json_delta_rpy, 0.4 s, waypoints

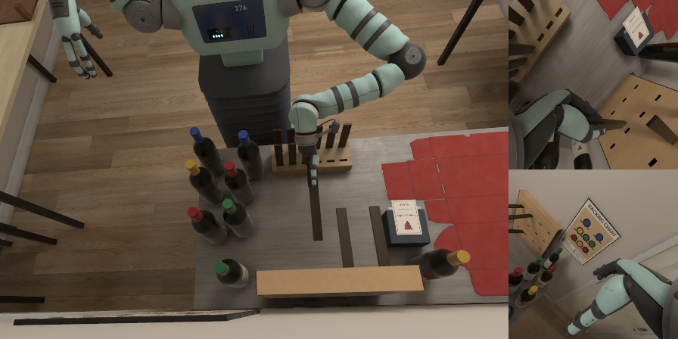R 329 -237 687, 0 0 -100, 100 0 0, 81, tips 13 -10 103, 18 89 104, 3 90 105. L 488 199 288, 100 -2 -9, 9 -5 99, 6, tips 13 -28 104, 18 -46 106, 3 -47 105. Base. Camera 797 129 1140, -39 -10 -91, 2 99 -12

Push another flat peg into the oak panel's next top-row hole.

{"right": {"position": {"x": 0.2, "y": -0.4, "z": -0.2}}, "left": {"position": {"x": 65.3, "y": -21.1, "z": 16.8}, "rotation": {"roll": 0.1, "pitch": -19.6, "yaw": -0.4}, "grip": 0.00, "thumb": {"thumb_x": 0.5, "thumb_y": -5.4, "thumb_z": -1.6}, "index": {"index_x": -0.2, "index_y": 3.3, "index_z": -1.1}, "middle": {"middle_x": 0.4, "middle_y": 1.6, "middle_z": -0.3}}, "base": {"forward": 0.0, "left": -0.2, "turn_left": 0.0}}
